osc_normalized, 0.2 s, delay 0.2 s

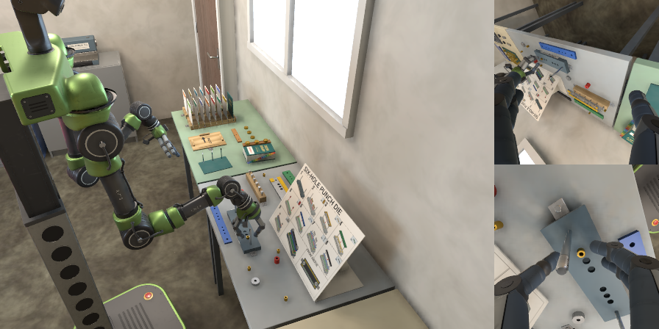R 503 -307 877, -1 0 -100, -78 62 1, 40, tips 0 -26 145, 12 24 146, -12 38 146. L 430 174 1020, 20 -70 -68, 45 69 -57, 126, tips 0 75 145, 12 -74 147, -12 -74 147. Base. Camera -64 -1184 1935, 45 69 -57, 83 -56 -2

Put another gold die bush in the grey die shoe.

[-0.147, -0.203, -0.042, 0.004, -0.001, -0.039, 0.38, 0.000, 0.000, 0.000, 0.000, 0.006, 0.000, 0.000, -0.024, 0.000, 0.000, 0.000, 0.000, 0.000, 0.000, 0.000, -1.00, 0.000, 0.000, 0.000, 0.000, 0.000, 0.000, 0.000, 0.000, 0.000, 0.000, 0.000, 0.000]
